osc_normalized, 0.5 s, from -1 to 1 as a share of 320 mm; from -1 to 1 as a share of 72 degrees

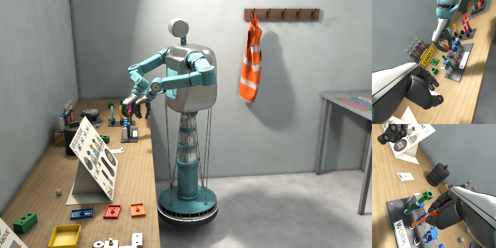R 453 117 1001, 3 0 -100, 97 24 3, 7, tips 16 36 124, 22 58 125, 4 57 125. L 419 332 1052, 0 0 -100, -71 70 0, 23, tips 15 -28 124, 21 -66 126, 4 -66 125. Base. Camera 937 2237 1639, -36 -88 -31, -92 38 0

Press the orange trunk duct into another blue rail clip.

[0.000, 0.000, -0.046, 0.000, 0.000, 0.000, 1.00, 0.000, 0.000, 0.000, 0.000, 0.000, 0.000, 0.000, 0.000, 0.000, 0.000, 0.000, 0.000, 0.000, 0.000, 0.000, 0.52, 0.000, 0.000, 0.000, 0.000, 0.000, 0.000, 0.000, 0.000, 0.000, 0.000, 0.000, 0.000]
